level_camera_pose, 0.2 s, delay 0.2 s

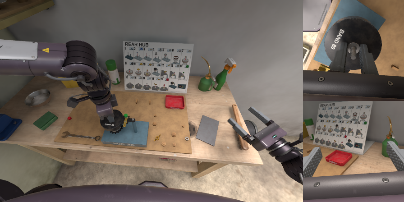R 359 408 258, -44 0 90, 90 0 44, 110. L -174 445 275, -1 100 0, -35 0 94, 21. Base. Camera 623, 0 78 63, 100 0 0
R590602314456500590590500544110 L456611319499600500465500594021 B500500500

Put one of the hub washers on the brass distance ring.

L456611319499600500465500594032
